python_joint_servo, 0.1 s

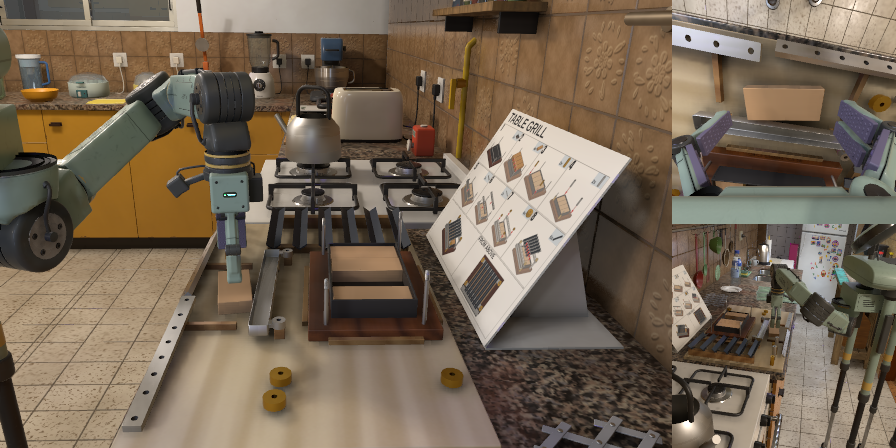R joints -57 112 64 129 -124 -95 -75, 531 -88 63, 0 0 -100, 6 100 0, 120. Torso joints 578. Base. Camera 481 -860 401, 25 91 -34, 97 -26 1
arm.servo_j([-0.994, 1.958, 1.112, 2.246, -2.158, -1.651, -1.309])
arm.gripper.move(0.120)
torso.move(0.578)
base.move(0.000, 0.000, 0.000)

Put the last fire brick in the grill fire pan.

arm.servo_j([-0.994, 1.953, 1.122, 2.257, -2.145, -1.642, -1.312])
